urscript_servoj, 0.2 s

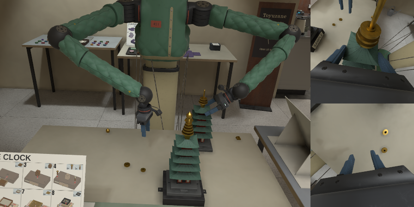R joints 83 33 -117 107 73 -59 7, 664 -70 158, 1 6 -100, 95 -30 -1, 49. L joints 68 73 -105 119 130 -33 -87, 535 257 237, -2 -81 -58, -100 3 0, 92. Torso joints 841. Base. Camera 1816 -12 889, -90 -1 -44, -2 100 3
servoj([1.4427, 0.5716, -2.0496, 1.8589, 1.2726, -1.0213, 0.1225]) # right
rq_move(142) # right
servoj([1.1784, 1.2791, -1.8300, 2.0760, 2.2753, -0.5820, -1.5262]) # left
rq_move(42) # left
set_torso([0.841])
set_base([0.000, 0.000, 0.0000])

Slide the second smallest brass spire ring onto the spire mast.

servoj([1.4079, 0.5799, -2.0610, 1.7444, 1.2988, -1.0013, 0.0070]) # right
servoj([1.1773, 1.2782, -1.8294, 2.0747, 2.2789, -0.5841, -1.5272]) # left
rq_move(53) # left
set_base([0.000, 0.000, -0.0003])
